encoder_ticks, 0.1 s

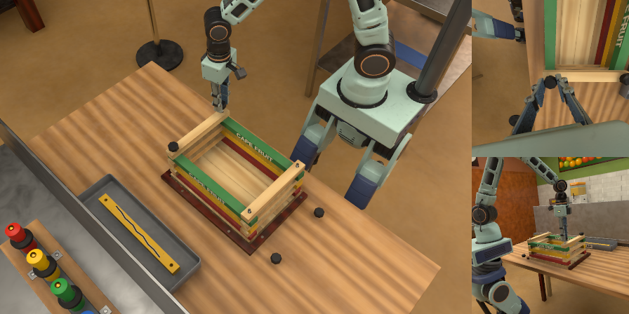R joints 57 20 13 116 -6 44 -145, 327 -297 199, 1 0 -100, 97 26 1, 28. Torso joints 402. Base. Camera 940 347 1154, -42 -40 -81, -68 73 -1
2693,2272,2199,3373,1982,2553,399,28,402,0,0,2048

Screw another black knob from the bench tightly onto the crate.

2693,2273,2198,3377,1981,2548,400,0,402,0,0,2048
